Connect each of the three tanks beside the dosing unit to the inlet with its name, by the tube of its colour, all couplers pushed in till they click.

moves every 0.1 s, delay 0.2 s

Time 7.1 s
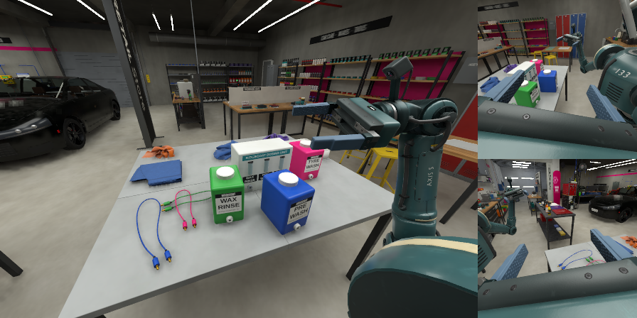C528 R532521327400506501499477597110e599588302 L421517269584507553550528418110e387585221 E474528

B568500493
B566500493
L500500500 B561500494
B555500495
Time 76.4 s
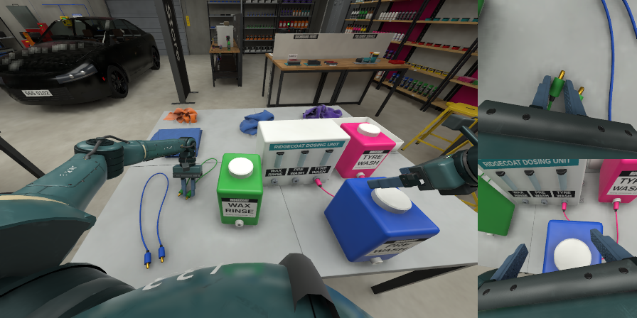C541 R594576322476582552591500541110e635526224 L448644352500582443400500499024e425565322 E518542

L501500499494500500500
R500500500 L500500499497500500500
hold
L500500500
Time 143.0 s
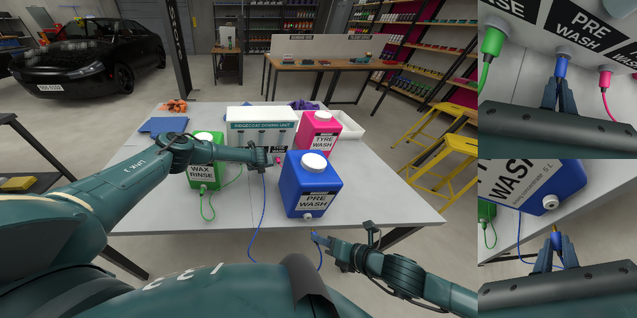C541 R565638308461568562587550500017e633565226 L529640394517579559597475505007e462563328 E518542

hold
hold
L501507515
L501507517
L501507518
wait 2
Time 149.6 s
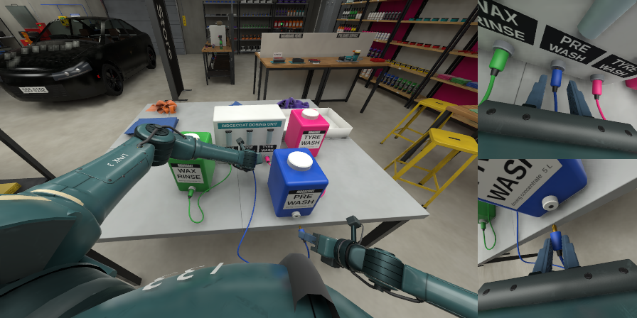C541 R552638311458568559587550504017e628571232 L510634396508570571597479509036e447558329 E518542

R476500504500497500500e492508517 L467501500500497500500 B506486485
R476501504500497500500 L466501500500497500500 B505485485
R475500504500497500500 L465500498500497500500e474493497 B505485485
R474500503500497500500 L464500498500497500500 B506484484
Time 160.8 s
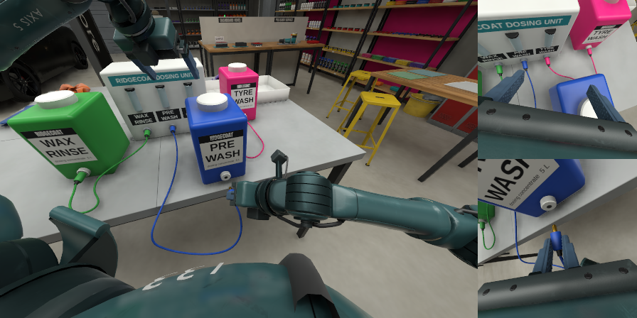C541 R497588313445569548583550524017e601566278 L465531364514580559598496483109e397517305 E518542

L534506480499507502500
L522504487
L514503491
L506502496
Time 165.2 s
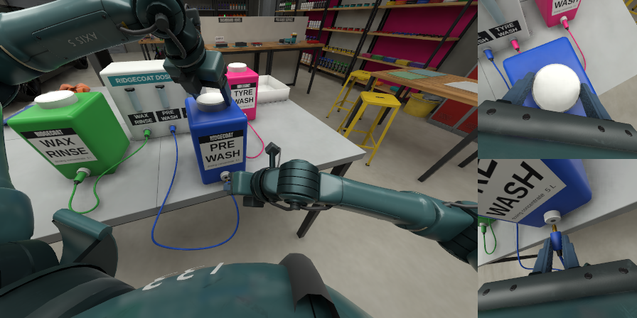C541 R494588321444568547582550527017e599566280 L485543355518582554595500468078e405516311 E518542

R498499506
R498500505
hold
R499500503501500500500
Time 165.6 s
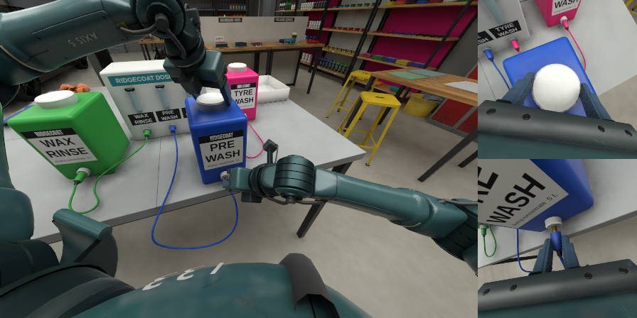C541 R494588323444568547582550527017e597565281 L485543355518582554595500468078e405516311 E518542

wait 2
R498500505 L501503499
R497500508 L501505498
R496500511 L501508497
R495500513 L502510495
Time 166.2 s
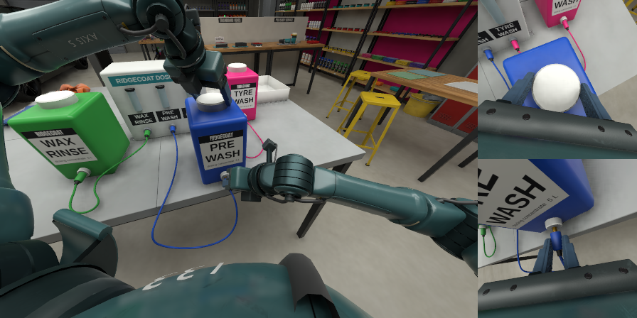C541 R494588324444568547583550527017e597565281 L485543356518582555595500469078e404516312 E518542

R495500514 L502511493
R494500517 L503512491
R494500519 L504512490
R494500520
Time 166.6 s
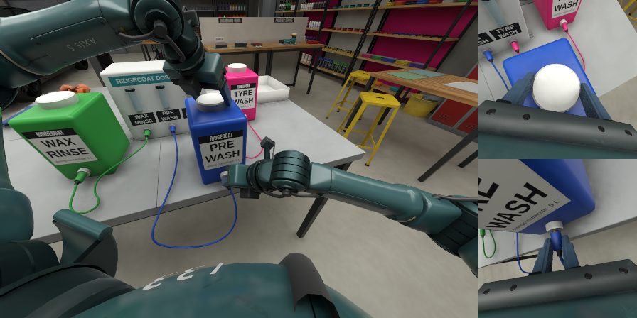C541 R493589325444570545583549527017e596564282 L485543356519580557595499469078e403517311 E518542

L504512489
Re495499503
hold
hold
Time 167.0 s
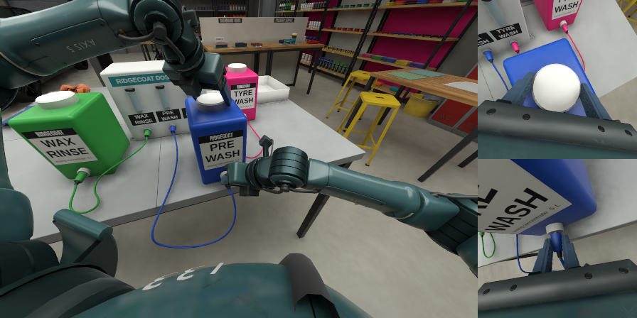C541 R493589326444570544583549527017e595564283 L485543356519579558595499470078e403517311 E518542

R495498519
R495498521
R494498520
R493498518
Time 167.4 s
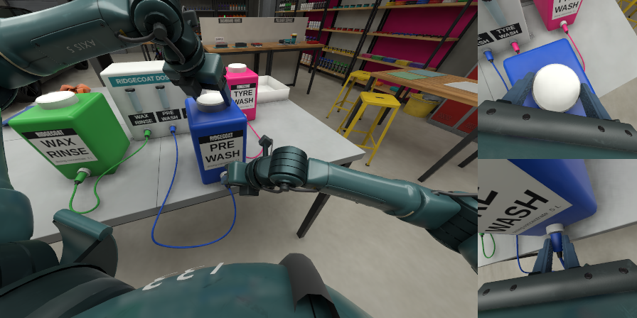C541 R492589327444571543583549527017e595563283 L485543356519579558595499470078e403517311 E518542

R493500518
R493501518
R495501518
R496501519
R496500519
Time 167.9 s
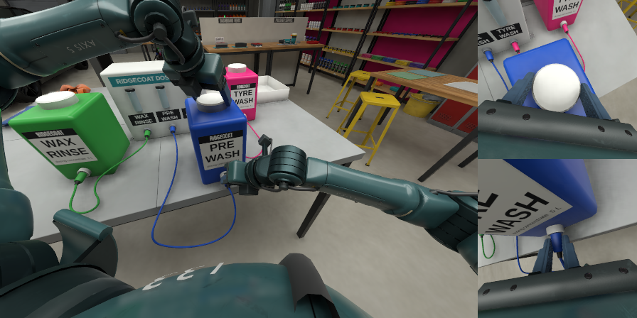C541 R492589327444570544583549527017e595563283 L485543356519579558595499470078e403517312 E518542

R495500518
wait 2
R496499513 L503509492
R498499508 L502507495
R499499504 L501504497
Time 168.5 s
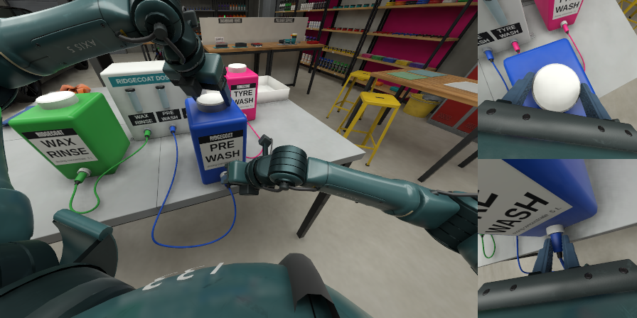C541 R492589327444570543583550527017e595563283 L485543356518580558596499471078e404517312 E518542

R500499501504502501519 L500503499
R500499500 L500502499
hold
hold
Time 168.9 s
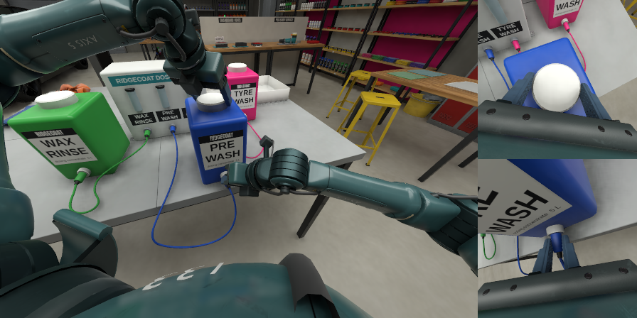C541 R493588326444568546582550527023e596564282 L485543355517581556596500471078e405516312 E518542

hold
hold
R503495499
R508488498500500498500
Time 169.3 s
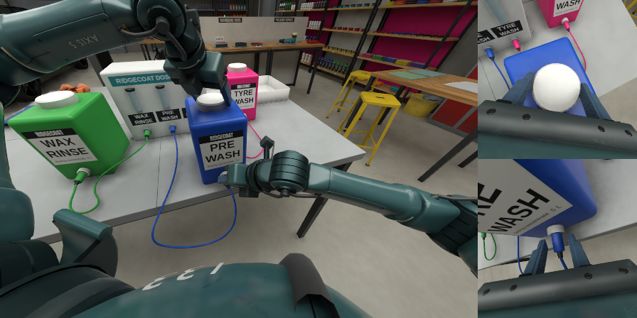C541 R493588326444568548583549527036e596565282 L485543355517581556596500471078e405516312 E518542

R515479498501501493500 L500498500
R520473498502502489511 L500495500
R523470499502502486500 L496494499
R527469501502502484528 L491493498
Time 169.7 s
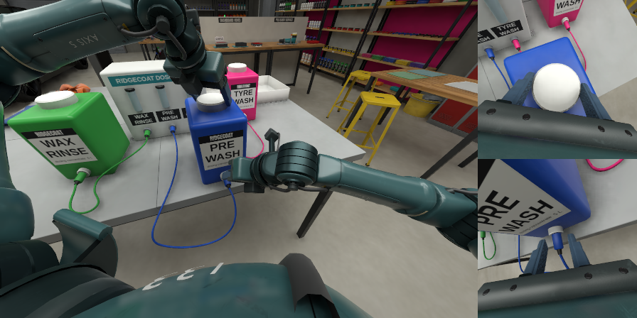C541 R500579325452572550588540527046e598557283 L485543355517582554596500471078e405516312 E518542

R529470502502502484500e505461502 L484492497
R530471503502502484535e506461499 L476492496e483503486
R531472504502502483500 L469493496501499500500
R530473504502502484531 L465495495501498502500
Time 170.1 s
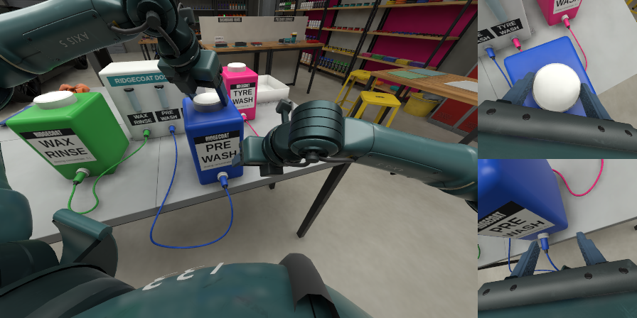C541 R510568326469579553595521525074e600541284 L481542354520582553595498468078e400517309 E518542

R526477504502502487500 L464495494
R522480503501502491518 L467494494502498501500
R515486501500501495500 L468493494502498499500
R508491501 L465494494501497502500
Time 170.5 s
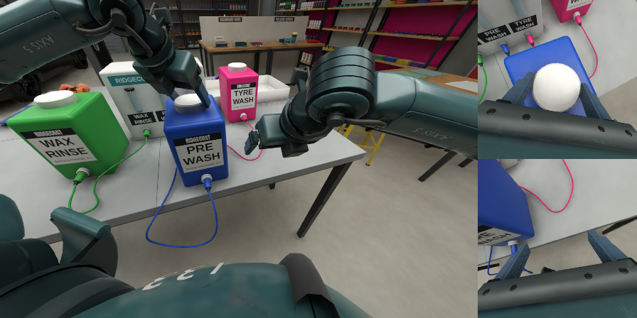C542 R523557328486582556597501523110e602531282 L469542351520582553595497469078e392522302 E518542

L464495494
R500499500 L468494494502497501500
R500500499501500500500 L473492494
L475494495
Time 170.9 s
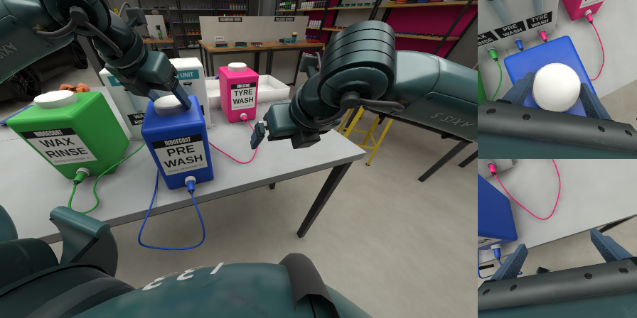C542 R524556329487582555597500523110e603529281 L459542349518583553596498471078e385527294 E518542

L478496497
L485496498
L494496499
L498497499
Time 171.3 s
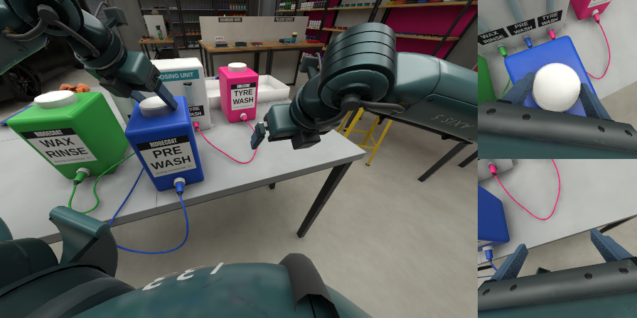C542 R524556329487582556597500523110e603529281 L452543348515583554596501472078e383530290 E518542

L498498500
R499500499
hold
hold
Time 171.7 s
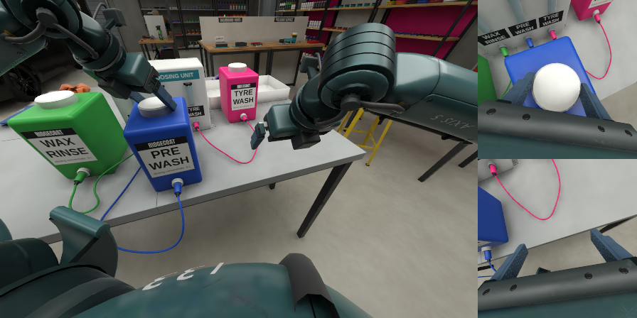C541 R524556329487582556597500523110e603530281 L452543348515583554596501472078e382530291 E518542

hold
L499498500
hold
L499498500501499499532
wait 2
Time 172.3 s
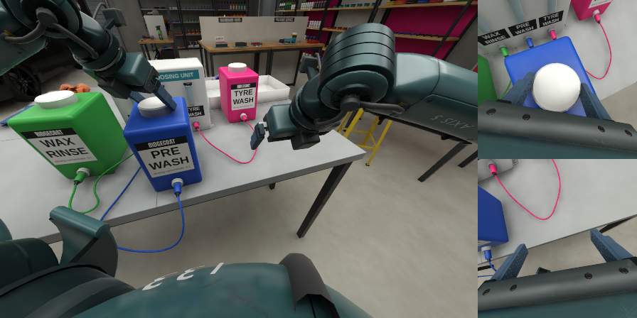C541 R524556329487582556597500523110e603530281 L452543348515583554596501472080e383530291 E518542

hold
L500500500
hold
hold
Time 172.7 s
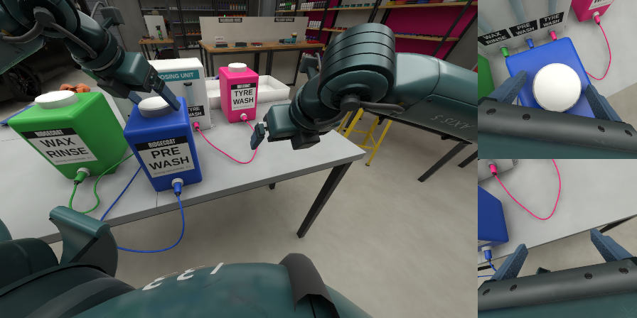C541 R524556329487582556597500523110e603530281 L452542348516582555596500473110e382530290 E518542

L500496500
L500489499500499500500
L499477497502497499500
L499467496504495499500
